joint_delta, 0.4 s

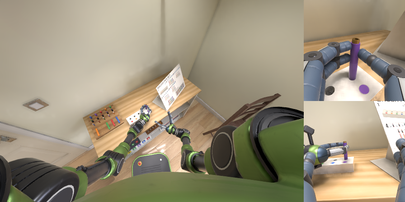R joints 27 -4 51 94 -102 -52, 444 -162 107, 85 45 26, 47 -88 0, 126, tips 0 -75 146, 12 74 147, -12 74 147. L joints -23 5 49 136 -44 -56, 587 -29 90, 98 -22 0, -22 -98 -1, 9, tips 0 14 144, 12 -13 146, -12 -12 146. Torso joints 747. Base. Camera 102 -11 939, 54 -8 -84, -15 -99 0

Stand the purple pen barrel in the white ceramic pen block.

R500500499500500500500t500500500i500500500m500500500 L500526428539453445491t500488495i500510496m500513495 B500500500
